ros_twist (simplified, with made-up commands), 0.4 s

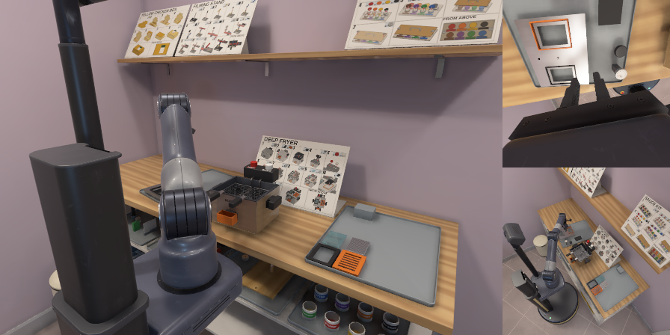R 464 490 171, 2 0 -100, 8 -100 1, 28. Base. Camera -374 -496 563, 78 55 -31, 57 -82 0

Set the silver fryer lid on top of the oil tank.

twist: {linear: {x: 0.001, y: 0.000, z: 0.000}, angular: {x: 0.00, y: 0.00, z: 0.00}}
gripper: {position: 0.028}
cmd_vel: {linear: {x: 0.002, y: 0.179}, angular: {z: 0.000}}
